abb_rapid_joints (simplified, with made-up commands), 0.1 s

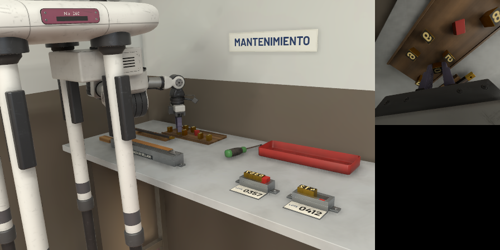R joints -82 93 94 102 88 86 10, 672 269 34, -1 0 -100, -48 -88 0, 21. Torso joints 636. Base. Camera -375 -974 476, 64 72 -25, 74 -67 -5
MoveAbsJ [-82.4,93.2,93.9,101.6,87.6,85.9,9.7], v10, fine, tool0;
g_MoveTo 21.0;
Set_torso [635.5];
Set_base [0.0,0.0,0.0];

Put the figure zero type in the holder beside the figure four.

MoveAbsJ [-82.5,94.0,92.9,101.6,86.6,86.6,9.8], v40, fine, tool0;
g_MoveTo 0.0;
